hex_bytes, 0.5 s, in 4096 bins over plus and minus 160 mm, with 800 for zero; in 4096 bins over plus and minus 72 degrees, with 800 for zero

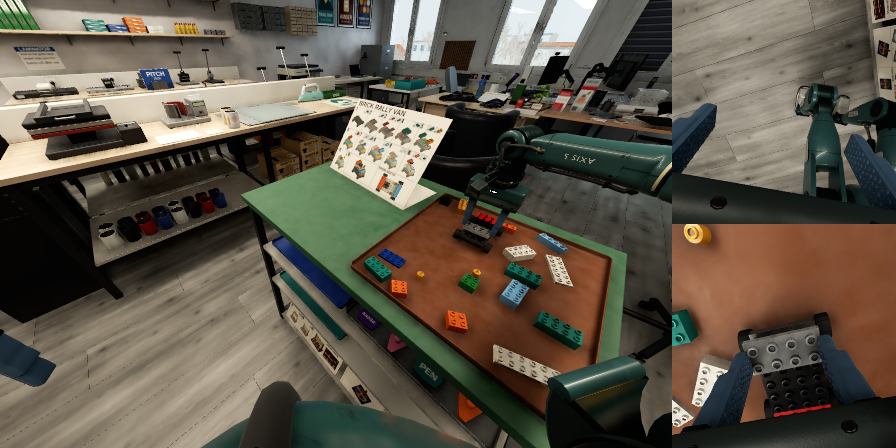R 369 361 455, 1 100 -1, -69 1 73, 57. L -376 272 78, 0 100 1, 97 0 23, 110. Base. Head -13 38. Camera 1295, 0 62 79, 100 0 0

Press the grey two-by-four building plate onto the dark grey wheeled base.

7E27FE85F7F680A7F2939800800800800800800000800800800800800
